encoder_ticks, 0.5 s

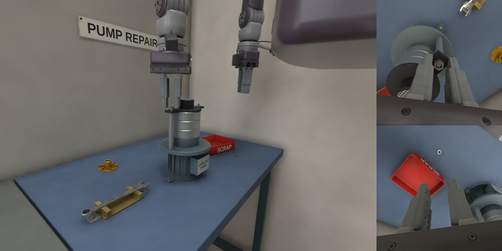R joints 7 34 0 144 28 1 -75, 311 -221 251, 1 0 -100, -64 77 -1, 26. L joints -19 33 24 107 1 16 -41, 386 74 217, -1 0 -100, 86 50 -1, 20. Torso joints 859. Base. Camera 56 447 276, 58 -79 -23, -80 -60 3
2132,2436,2053,3688,2364,2055,1198,26,1828,2424,2320,3268,2055,2231,1583,20,859,0,0,2048

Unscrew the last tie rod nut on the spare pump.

2133,2433,2058,3686,2364,2055,1197,26,1829,2426,2316,3277,2060,2221,796,20,859,0,0,2048
